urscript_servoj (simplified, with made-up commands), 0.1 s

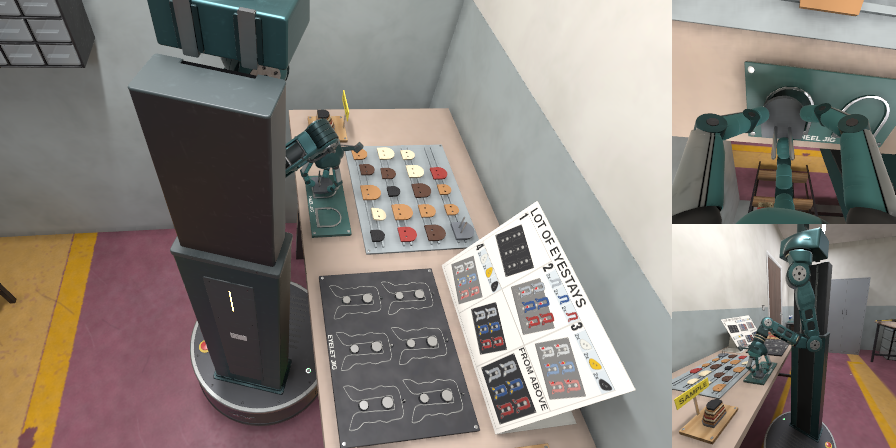R joints 53 -21 142 29 -91 140, 242 -127 35, 0 0 -100, -100 8 0, 43, tips 0 -29 151, 26 15 152, -26 15 152. Torso joints 728. Base. Camera -615 -249 979, 60 5 -80, 20 -98 10
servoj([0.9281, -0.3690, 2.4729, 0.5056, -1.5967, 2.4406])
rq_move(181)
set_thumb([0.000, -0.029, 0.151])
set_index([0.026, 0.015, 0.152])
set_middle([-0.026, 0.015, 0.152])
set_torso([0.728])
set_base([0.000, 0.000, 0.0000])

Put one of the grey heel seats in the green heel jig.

servoj([0.9544, -0.3693, 2.4722, 0.5037, -1.5888, 2.4348])
rq_move(207)
set_thumb([0.000, -0.023, 0.149])
set_index([0.015, 0.008, 0.148])
set_middle([-0.014, 0.008, 0.148])
set_base([-0.001, 0.000, 0.0112])
